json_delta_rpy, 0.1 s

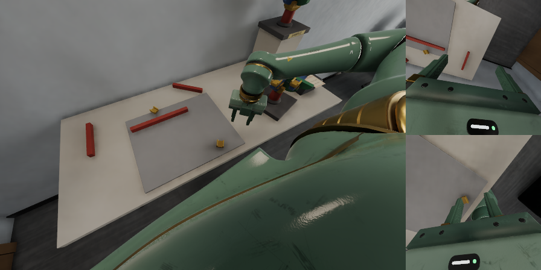R 302 -345 151, -1 -1 -100, -79 -61 1, 48. L 470 249 440, 0 0 -100, 0 100 0, 110. Base. Head -34 59. Camera 117 -39 573, 43 -29 -85, -57 -82 0

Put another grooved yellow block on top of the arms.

{"right": {"position": {"x": 0.9, "y": 16.1, "z": -15.5}, "rotation": {"roll": -0.1, "pitch": -0.1, "yaw": 2.0}}}
